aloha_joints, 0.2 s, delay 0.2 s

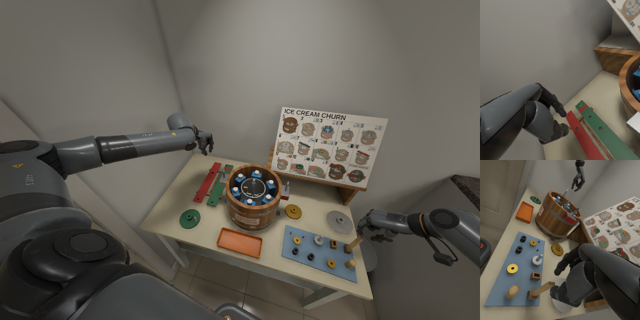R joints 22 70 -32 103 98 -58 -50, 527 -288 171, 0 1 -100, 36 93 1, 10, tips 17 28 124, 25 65 125, 6 44 75, -13 40 67. L joints 35 87 -50 105 62 -42 41, 612 411 262, 1 -1 -100, -100 -2 -1, 4, tips 16 -32 124, 25 -61 125, 6 -44 75, -13 -40 66. Torso joints 724. Base. Camera 127 33 745, 68 29 -67, 39 -92 0
[0.617, 1.522, -0.872, 1.827, 1.081, -0.733, 0.718, 0.04, 0.016, -0.032, 0.124, 0.025, -0.061, 0.125, 0.006, -0.044, 0.075, -0.013, -0.040, 0.066, 0.378, 1.215, -0.555, 1.790, 1.712, -1.004, -0.868, 0.11, 0.017, 0.028, 0.124, 0.025, 0.065, 0.125, 0.006, 0.044, 0.075, -0.013, 0.040, 0.067, 0.724, 0.000, 0.000, 0.000]

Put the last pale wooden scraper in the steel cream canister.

[0.616, 1.523, -0.871, 1.829, 1.079, -0.733, 0.720, 0.04, 0.016, -0.032, 0.124, 0.024, -0.062, 0.125, 0.006, -0.044, 0.075, -0.013, -0.040, 0.066, 0.379, 1.157, -0.592, 1.733, 1.681, -0.996, -0.936, 0.10, 0.017, 0.030, 0.124, 0.026, 0.065, 0.125, 0.006, 0.043, 0.075, -0.013, 0.040, 0.067, 0.724, 0.000, 0.000, 0.000]
